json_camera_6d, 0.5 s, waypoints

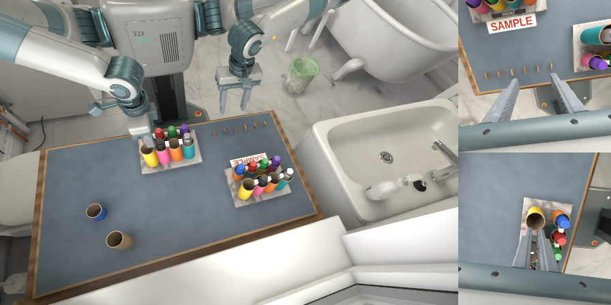R -248 -35 689, -11 47 88, -28 -86 42, 11. L 12 -156 763, -11 47 88, -96 19 -22, 64. Base. Camera 778, 11 -47 -88
{"right": {"position": [-0.248, -0.035, 0.689], "rotation": [-0.955, 0.196, -0.220, -0.275, -0.862, 0.425], "gripper": 0.011}, "left": {"position": [0.012, -0.156, 0.763], "rotation": [0.272, 0.862, -0.428, -0.956, 0.191, -0.223], "gripper": 0.064}, "base": [0.000, 0.000, 0.000]}

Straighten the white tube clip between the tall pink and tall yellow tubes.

{"right": {"position": [-0.249, -0.033, 0.691], "rotation": [-0.955, 0.197, -0.220, -0.276, -0.862, 0.426], "gripper": 0.000}, "left": {"position": [0.012, -0.156, 0.763], "rotation": [0.272, 0.862, -0.428, -0.956, 0.192, -0.222], "gripper": 0.064}, "base": [0.000, 0.000, 0.000]}
